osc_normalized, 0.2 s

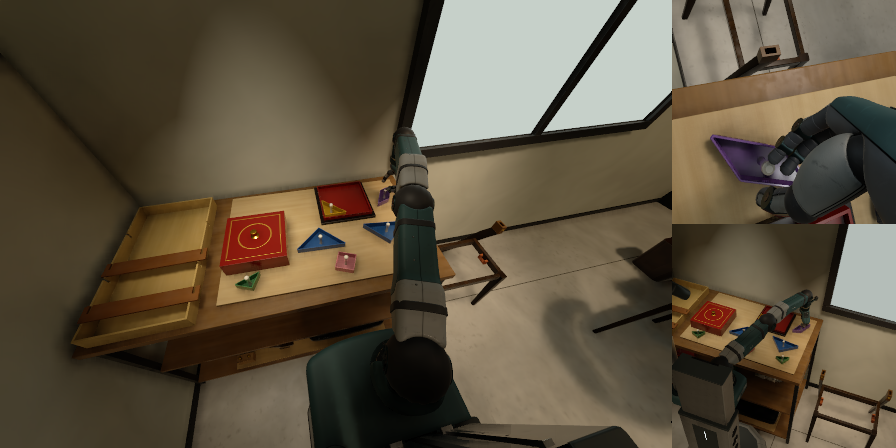R 739 -239 98, 50 34 -80, -66 -45 -60, 23, tips 15 28 125, 24 66 126, 6 66 125. Base. Camera 16 156 731, 64 -14 -75, -22 -98 0

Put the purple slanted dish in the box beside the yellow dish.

[-0.001, -0.006, -0.072, 0.000, 0.000, 0.000, 0.51, 0.000, 0.000, 0.000, 0.000, 0.000, 0.000, 0.000, 0.000, 0.000, 0.000, 0.000, 0.000]
